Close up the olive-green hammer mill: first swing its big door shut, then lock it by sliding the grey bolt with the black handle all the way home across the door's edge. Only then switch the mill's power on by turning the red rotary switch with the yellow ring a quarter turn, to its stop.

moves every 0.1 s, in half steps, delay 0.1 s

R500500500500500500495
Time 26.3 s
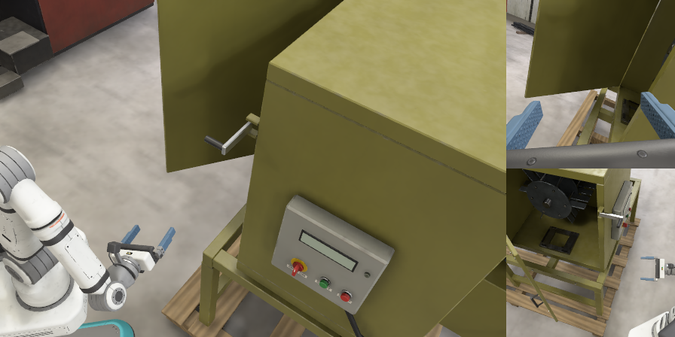C547 R461763427533510594588461473110e391684400

R501498513497500503500
R504494535493498509485
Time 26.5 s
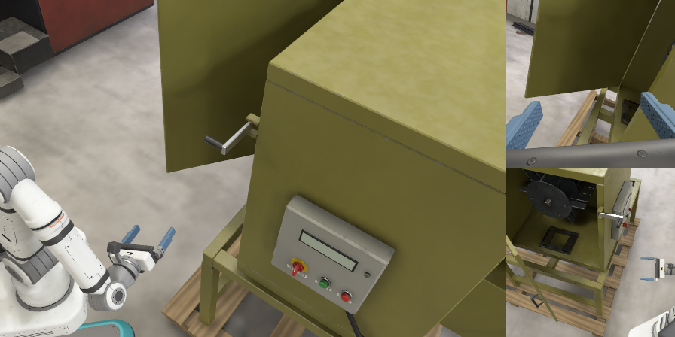C547 R461763427533511594588461473110e390684401

R505488563490496517500
R505486587486496523476
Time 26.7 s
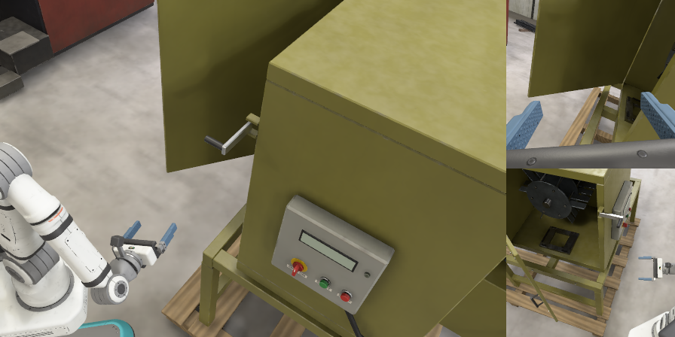C547 R462762434531516594591466476108e387684404

R502486601483498527500
R497486608483502527476
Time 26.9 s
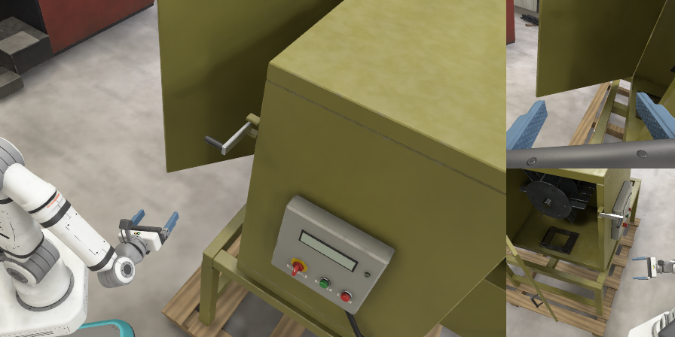C547 R462761444528524593594474479090e380683408

R492488608484504524500
R488490608485506522485
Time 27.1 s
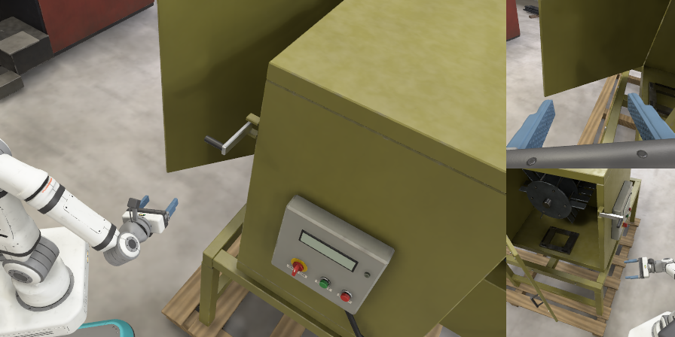C547 R462760456526532591596481479075e373683409

R483490607488508518500
R480492609490510517490
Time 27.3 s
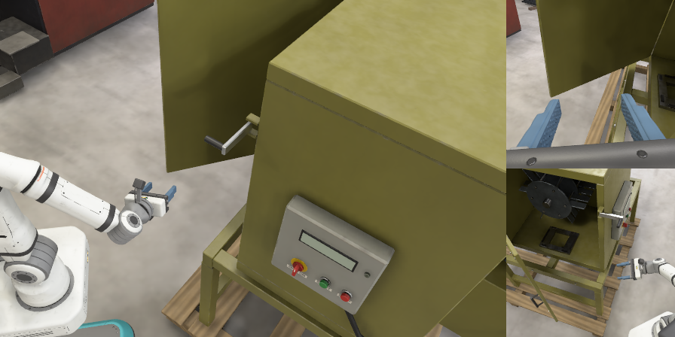C547 R460759467526538589596487477066e368684408

R475494609491512515500
R473492608492512512489
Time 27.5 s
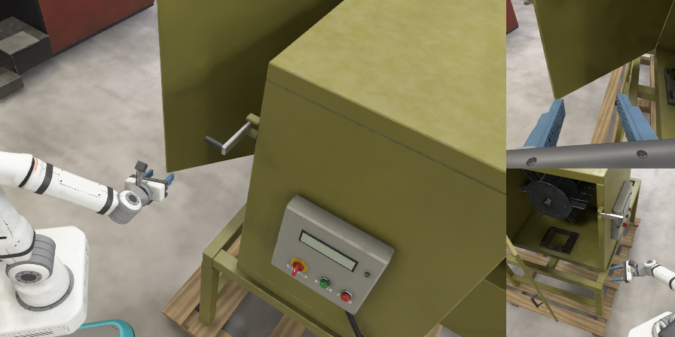C547 R458758479527543586596491474057e366684405

R469490605494512511500
R467490606495514509489
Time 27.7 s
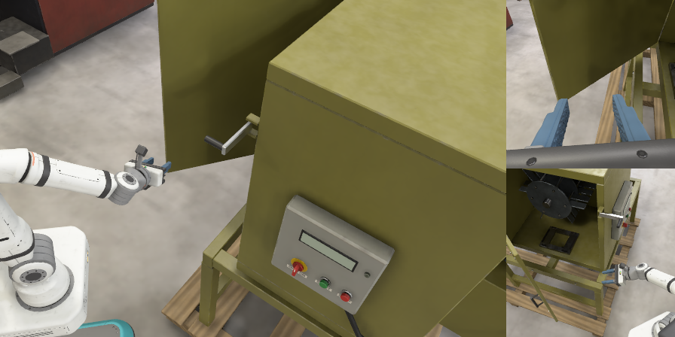C547 R455757490529547584595494470047e366684402

R467488606497516508500
R465486605497516508489
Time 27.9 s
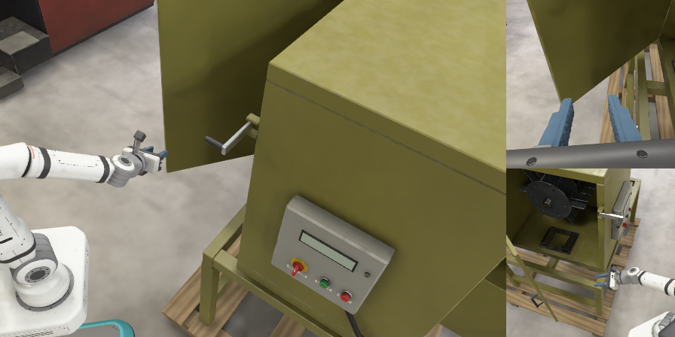C547 R452756501533549581593496464037e369684401

R464484603498516505500
R464482603499516503489
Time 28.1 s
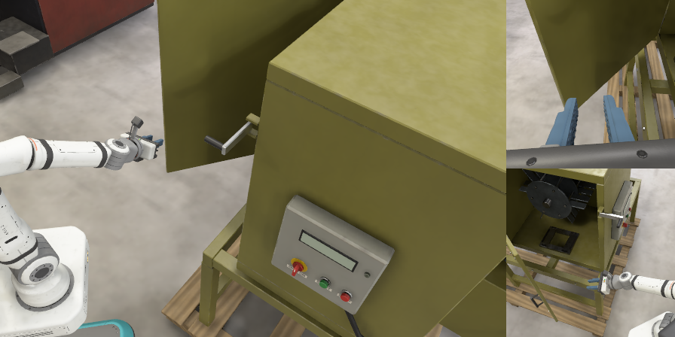C547 R448755512537550578591498459027e372683402

R462480604499516503500
R462478604500516504491
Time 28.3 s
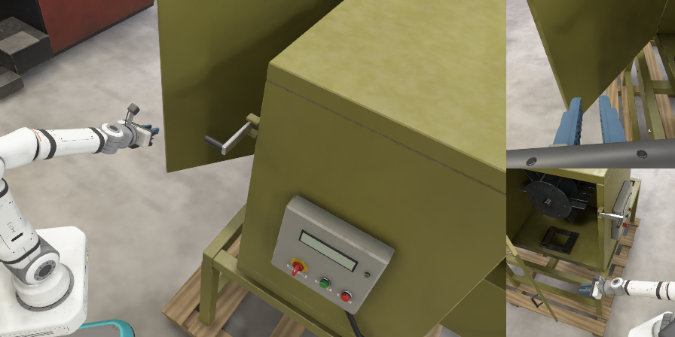C547 R444753523541551576588498453017e376683406

R464476603501516502500
R466474602501518502491
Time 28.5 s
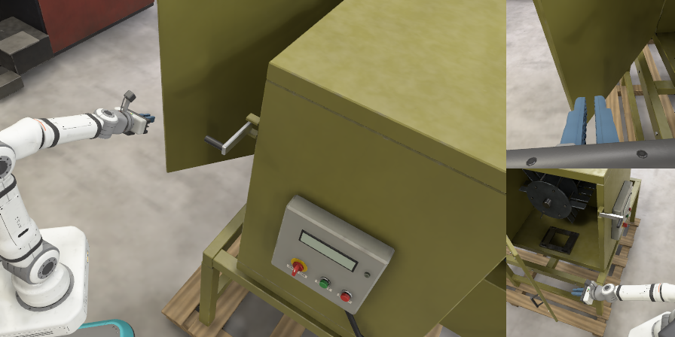C547 R441751534545551573585499448009e380683413

R468470601501518502500
R468468601501518502500
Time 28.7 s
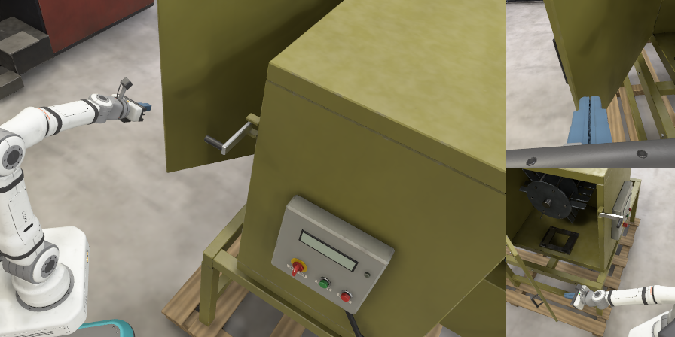C547 R437748544550552570581500442000e382684420

R474468601502518499500
R481466602502520499500
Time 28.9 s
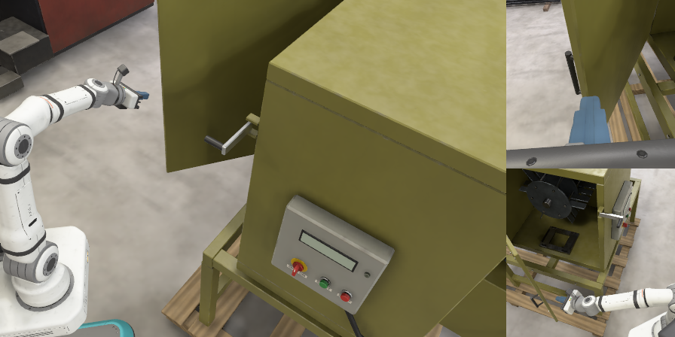C547 R434744555554552566577500437000e383685430

R496466602502520499500
R515464600502522499500
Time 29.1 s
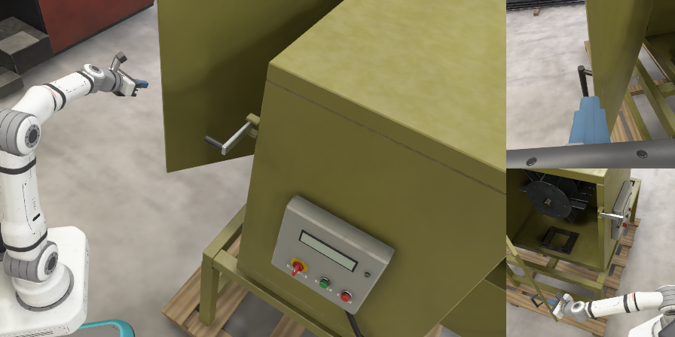C547 R433741566559551562572500431000e383688440

R534468590503520497500
R544474577503516497500
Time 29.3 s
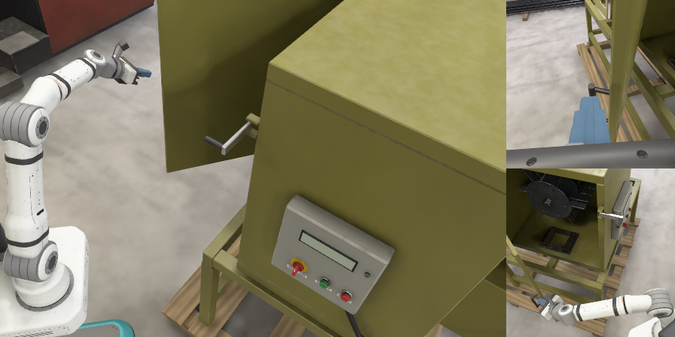C547 R437737576564551557567500425000e385693451

R544482557504510498500
R535488540502504499500
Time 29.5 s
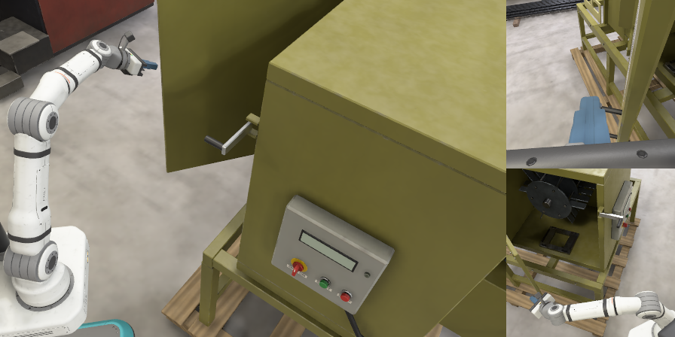C547 R441736582567550555563500423000e387697459

R520494522
hold
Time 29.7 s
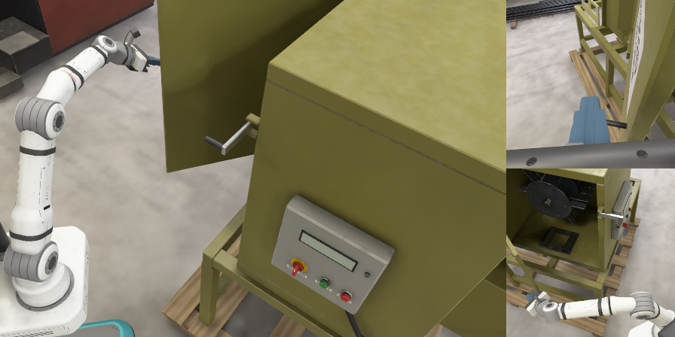C547 R444735585567550554563500422000e388699462

hold
hold
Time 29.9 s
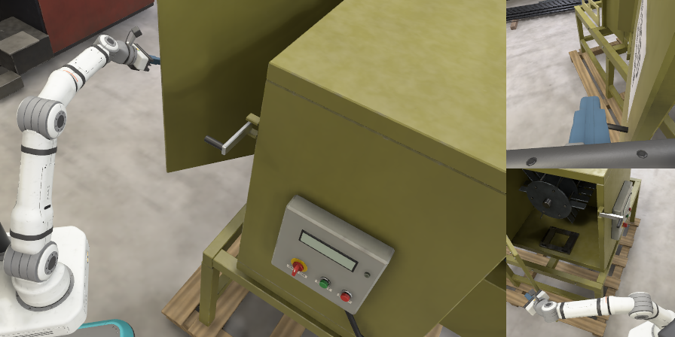C547 R444735585567550555563500422000e388699462

R500500500
R504500498
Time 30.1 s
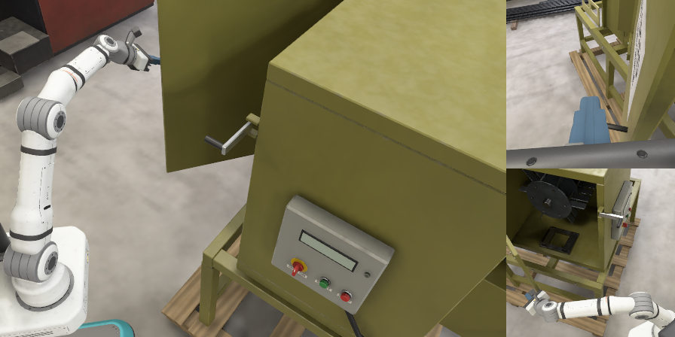C547 R444735585567550555563500422000e388699462

R511500484500502500500
R518500471
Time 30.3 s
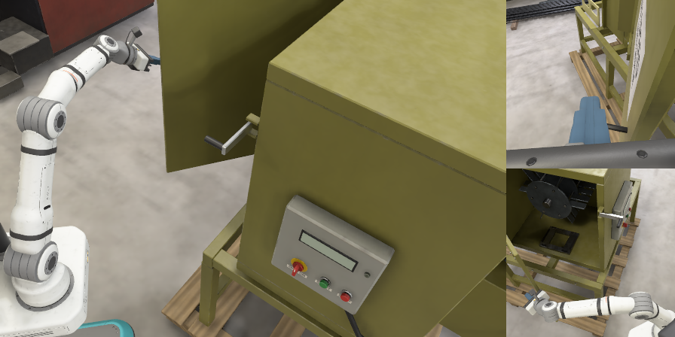C547 R445735584568550554563500422000e388698461

R522498464500502500500
R521500463500504500500
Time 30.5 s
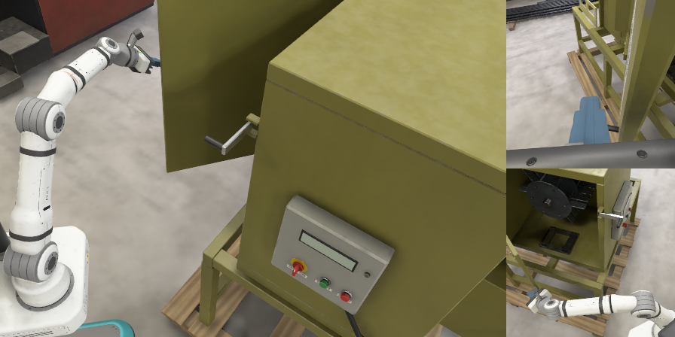C547 R447735580568550554562500422000e388697458

R522500460498508501500
R524502455496510502500
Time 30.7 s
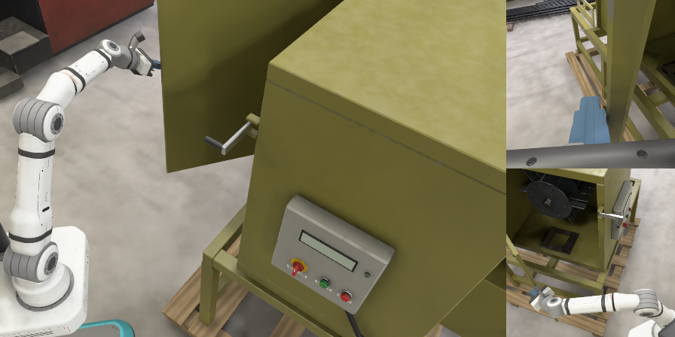C547 R449735577569550552560500420000e388695455

R526500449499512503500
R526500445499514503500
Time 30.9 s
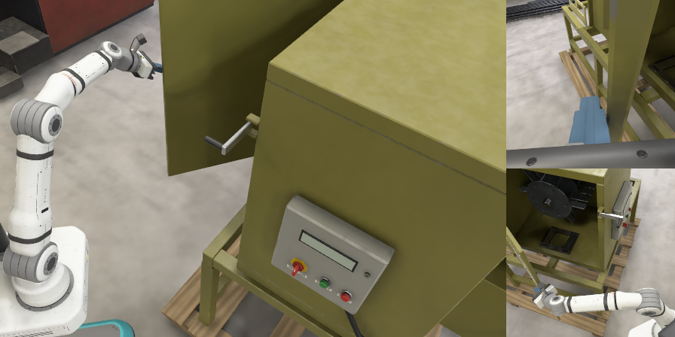C547 R452735571571551549557500418000e389694453

R528500438497516503500
R533498431498518505500
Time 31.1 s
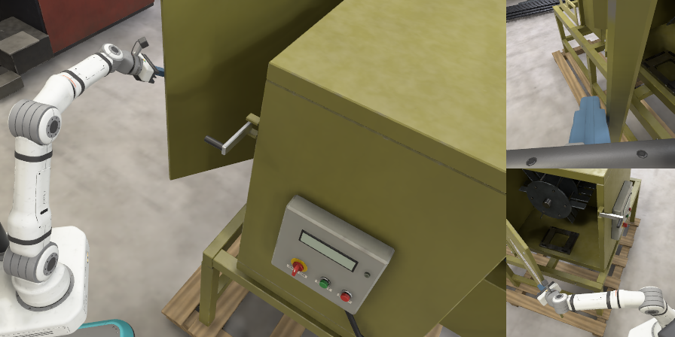C547 R455735565573552544552500415000e389692449

R540498422498518505500
R544500416498520505500
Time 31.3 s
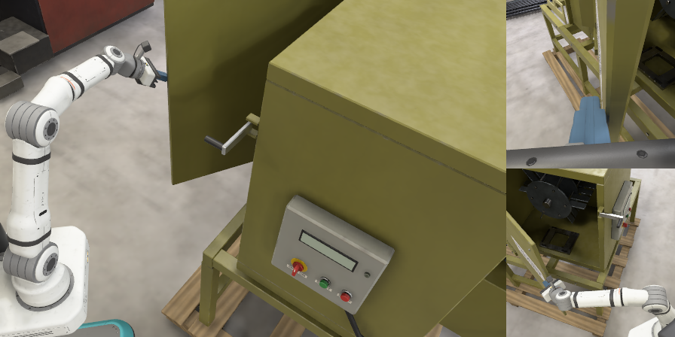C547 R459735557575554539547500412000e389691445

R549500411498524505500
R554498409498526505500
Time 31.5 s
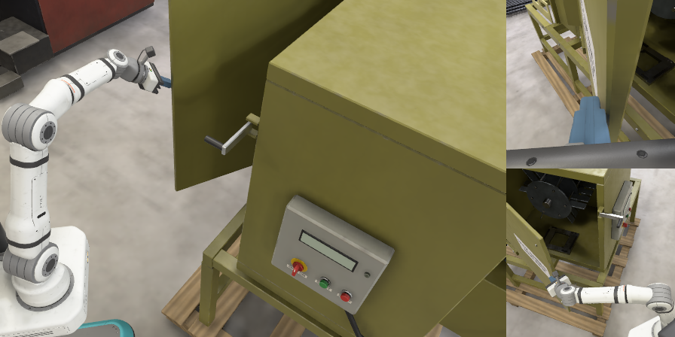C547 R464735548577555533539501408000e389689441

R557500410497524503500
R561500410497526503500
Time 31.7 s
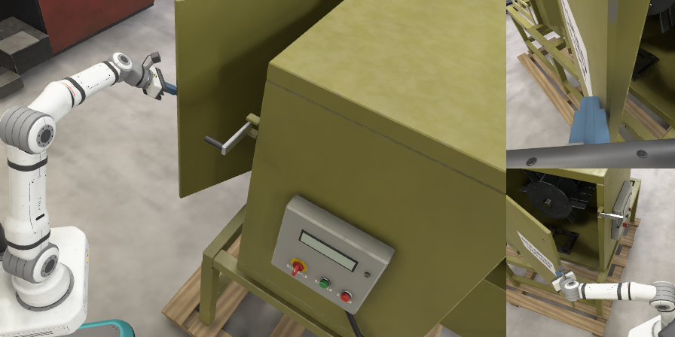C547 R470735539578557525531500405000e390688438

R562498412499526503500
R563498414499526503500
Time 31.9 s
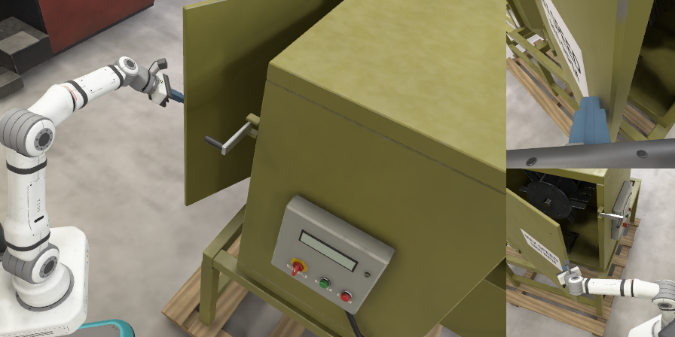C547 R476735529580558518522500402000e390688435

R566500417499526503500
R569500418500528500500
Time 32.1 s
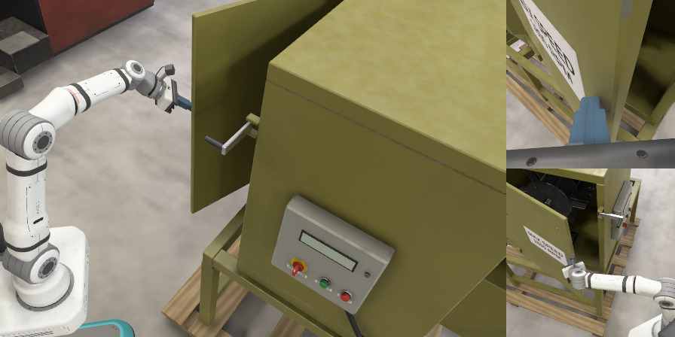C547 R483735520580559510512500401000e392687433

R571500422500526500500
R571500423499526498500
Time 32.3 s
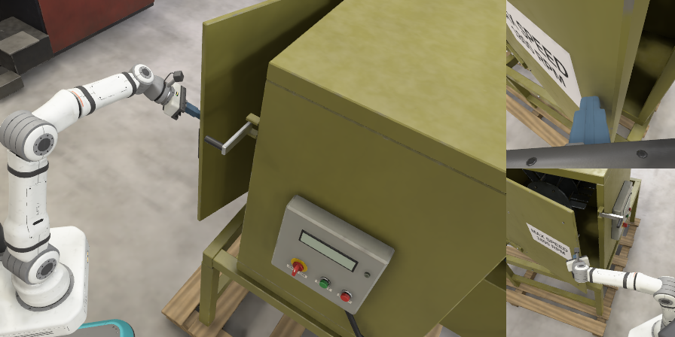C547 R490735512581559502503500400000e393687433

R571498428499524498500
R571498432499524498500
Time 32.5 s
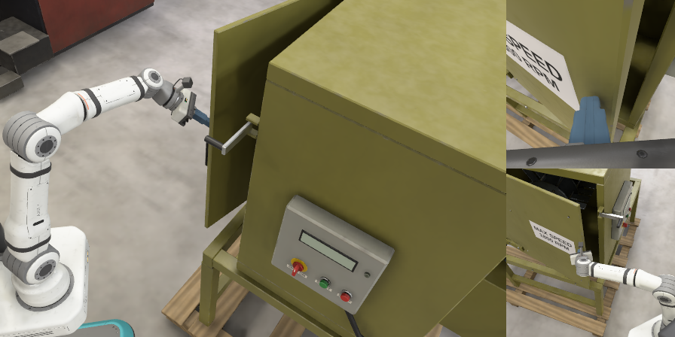C547 R498735504581558495494500400000e396688433

R565498439499522498500
R561498445501520497500
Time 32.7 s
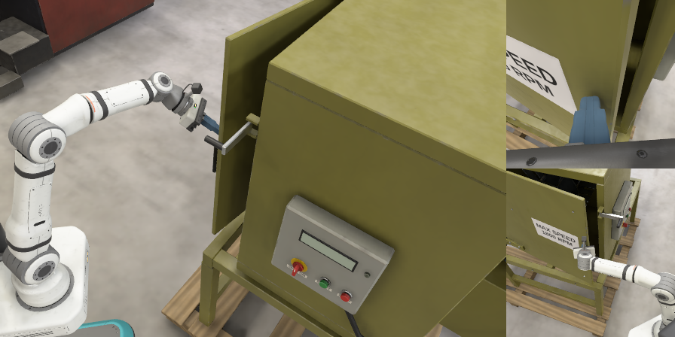C547 R505735498581558488486500401000e399689433

R556500452500518496500
R552500458498516496500
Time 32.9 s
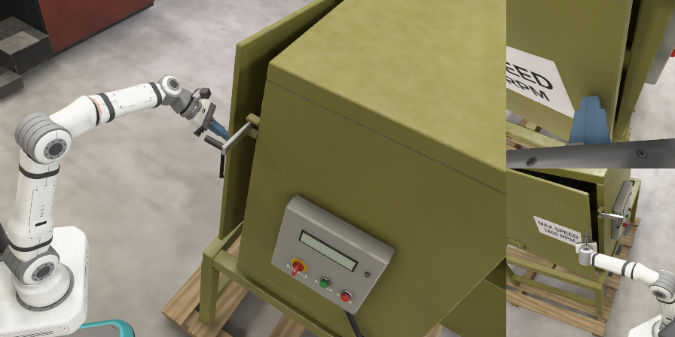C547 R511735492580557483479501402000e401689434

R546500465498514496500
R541498469499512498500
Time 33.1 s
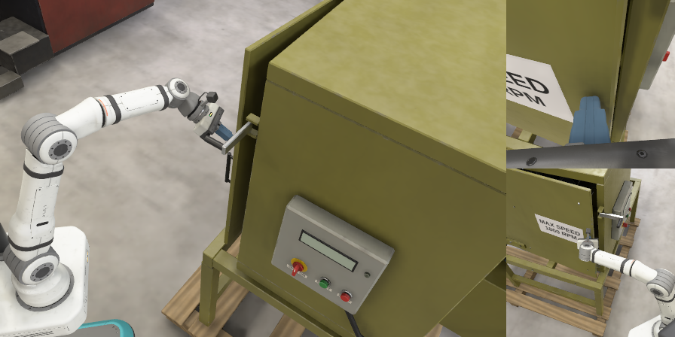C547 R516735489580556479474500403000e404690435

R535498474499510498500
R530500478499508498500
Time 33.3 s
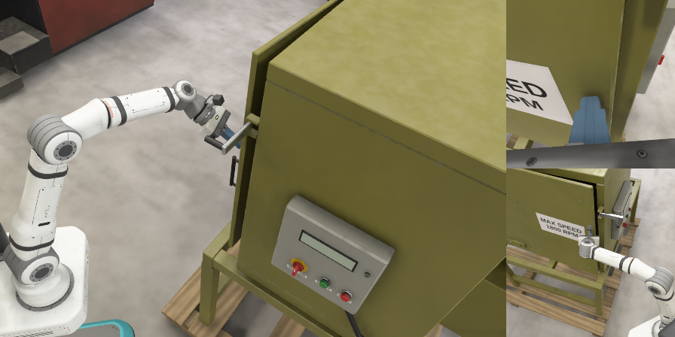C547 R520735486579556475470500404000e407691436

R524500481499508498500
R521498484499506498500
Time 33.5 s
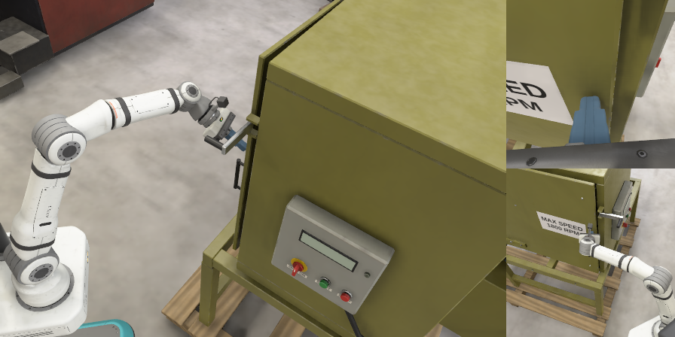C547 R523735483579555473468500405000e408692436

R517500488499504498500
R514500492499504498500
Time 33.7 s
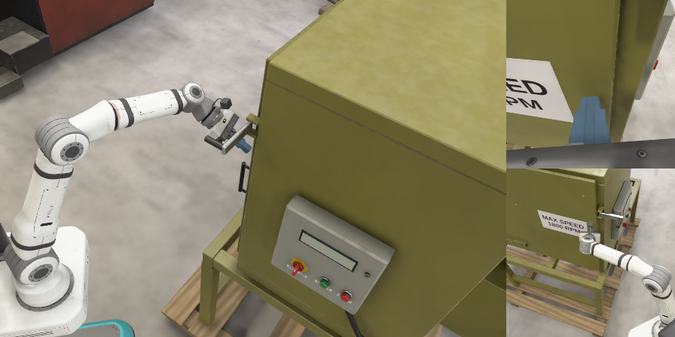C547 R525735482579555472466500406000e410693437

R508498494
hold
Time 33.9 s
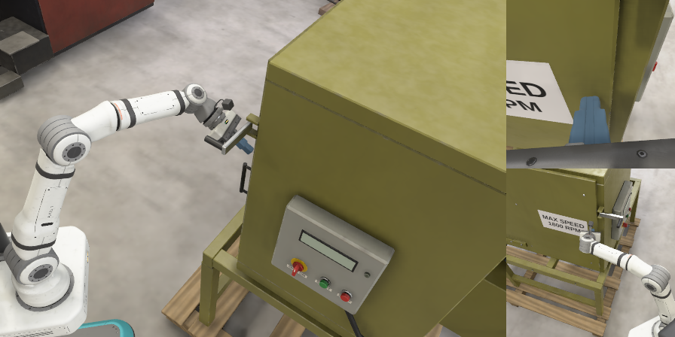C547 R526735482579554471465500406000e410693437

hold
R496498500
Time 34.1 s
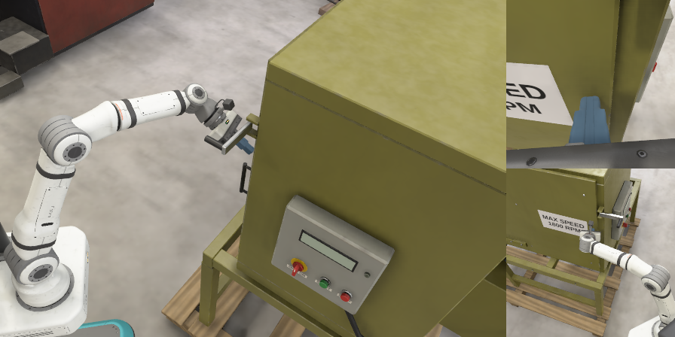C547 R526735481579554471465500406000e410693437

R484488503
R468474503501502502514
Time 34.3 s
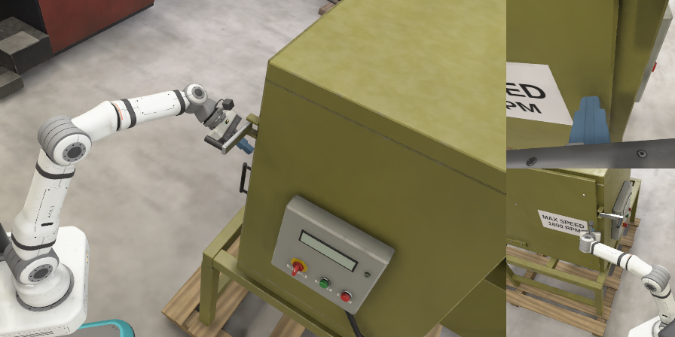C547 R525734482579554471465500406000e409693437

R451454497502506504500
R442440492502508506523
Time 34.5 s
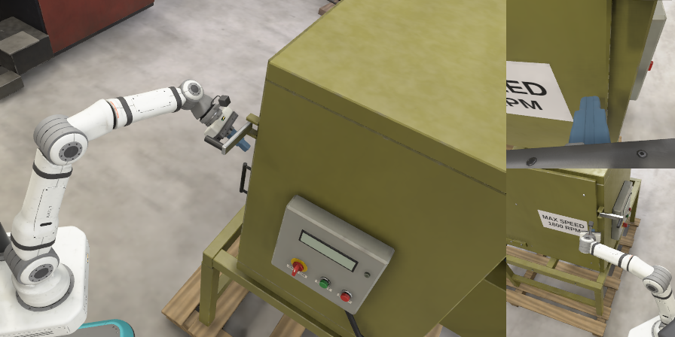C547 R520730482577555469463500407004e407691436

R437430486503508507500
R438426477503510507520
